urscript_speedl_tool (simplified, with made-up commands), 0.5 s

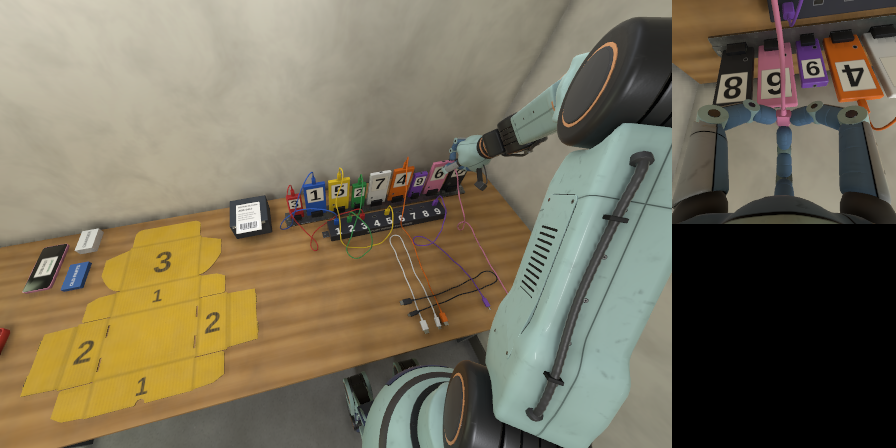R 355 534 607, -14 83 54, -90 -33 28, 15, tips 0 -17 132, 13 8 131, -13 8 131. Base. Camera 1509, 0 81 58, 100 0 0

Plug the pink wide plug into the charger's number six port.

speedl(in_tool([-0.040, 0.028, 0.081, -0.02, -0.03, -0.15]), a=5)
rq_move(254)
set_thumb([0.000, 0.000, 0.000])
set_index([0.000, 0.000, 0.000])
set_middle([0.000, 0.000, 0.000])
set_base([0.000, 0.000, 0.000])
